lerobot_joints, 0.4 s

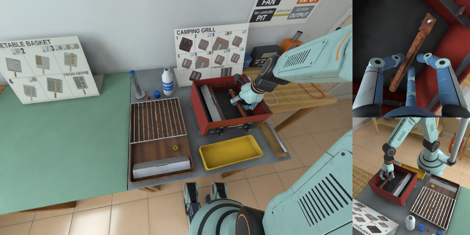R joints 15 6 116 10 32 58, 444 -104 87, 28 -2 -96, 16 -98 7, 29, tips 0 -25 147, 19 11 146, -18 11 147. Torso joints 191. Base. Head 0 57. Camera 47 210 576, 54 0 -84, 0 -100 0
{"j1.pos": 14.6, "j2.pos": 6.2, "j3.pos": 115.8, "j4.pos": 10.1, "j5.pos": 31.9, "j6.pos": 58.3, "grip.pos": 21, "thumb_x.pos": 0.0, "thumb_y.pos": -24.9, "thumb_z.pos": 146.9, "index_x.pos": 19.2, "index_y.pos": 11.3, "index_z.pos": 146.4, "middle_x.pos": -18.1, "middle_y.pos": 10.5, "middle_z.pos": 146.7, "t1.pos": 190.5, "forward.pos": 0.0, "left.pos": 0.0, "turn_left.pos": 0.0, "pan.pos": -0.1, "tilt.pos": 57.4}

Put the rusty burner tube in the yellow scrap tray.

{"j1.pos": 14.6, "j2.pos": 6.3, "j3.pos": 115.8, "j4.pos": 10.0, "j5.pos": 31.9, "j6.pos": 58.3, "grip.pos": 14, "thumb_x.pos": 0.0, "thumb_y.pos": -25.4, "thumb_z.pos": 146.0, "index_x.pos": 13.1, "index_y.pos": 7.2, "index_z.pos": 146.5, "middle_x.pos": -10.2, "middle_y.pos": 6.0, "middle_z.pos": 146.8, "t1.pos": 190.5, "forward.pos": 0.0, "left.pos": 0.0, "turn_left.pos": 0.0, "pan.pos": -0.1, "tilt.pos": 57.4}
